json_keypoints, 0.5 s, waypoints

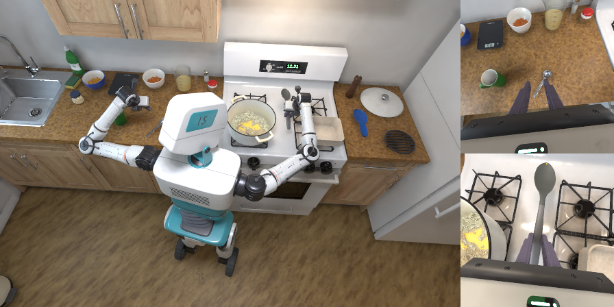R 672 -315 1024, 37 19 -91, 26 -96 -9, 23. L 381 447 1131, 48 13 -87, 26 -97 0, 36. Base. Camera -464 -267 2216, 54 14 -83, 29 -96 2
{"right": {"points": [628.4, -337.5, 1133.9, 667.0, -294.7, 1026.4, 677.8, -335.7, 1022.5]}, "left": {"points": [322.9, 431.5, 1235.3, 388.2, 420.5, 1131.4, 373.7, 474.2, 1131.5]}, "base": [0.0, 0.0, 0.000]}

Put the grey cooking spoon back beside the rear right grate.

{"right": {"points": [627.9, -337.4, 1049.3, 669.4, -304.9, 941.0, 674.8, -325.3, 939.0]}, "left": {"points": [322.9, 431.7, 1235.2, 388.2, 420.7, 1131.4, 373.7, 474.4, 1131.4]}, "base": [-0.1, 0.1, 0.000]}
